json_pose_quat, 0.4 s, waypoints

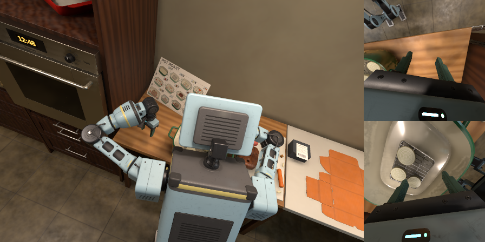R 373 -44 998, -2 6 -100, -85 -53 -1, 86. L 380 328 1031, -6 4 -100, 56 83 0, 60. Base. Camera -362 202 2081, 63 -5 -77, 11 -98 15
{"right": {"position": [0.373, -0.044, 0.998], "rotation": [0.021, -0.873, 0.487, 0.025], "gripper": 0.086}, "left": {"position": [0.380, 0.328, 1.031], "rotation": [0.035, -0.291, -0.956, -0.009], "gripper": 0.060}, "base": [0.000, 0.000, 0.000]}

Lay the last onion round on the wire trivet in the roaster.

{"right": {"position": [0.345, -0.189, 1.003], "rotation": [0.042, -0.872, 0.482, 0.073]}, "left": {"position": [0.380, 0.329, 1.031]}}
